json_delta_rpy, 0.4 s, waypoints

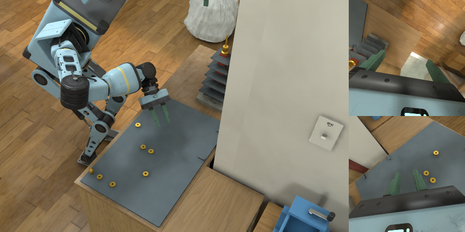R 530 -384 885, 53 -51 -68, -70 -72 0, 34. L 566 162 1130, 0 0 -100, 0 100 0, 110. Base. Camera 854 -1401 2143, -17 64 -75, 96 29 2

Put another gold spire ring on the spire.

{"right": {"position": {"x": -28.2, "y": -69.8, "z": -66.2}, "rotation": {"roll": -0.3, "pitch": 0.1, "yaw": -6.1}}, "left": {"position": {"x": 0.1, "y": 0.0, "z": 0.0}}}
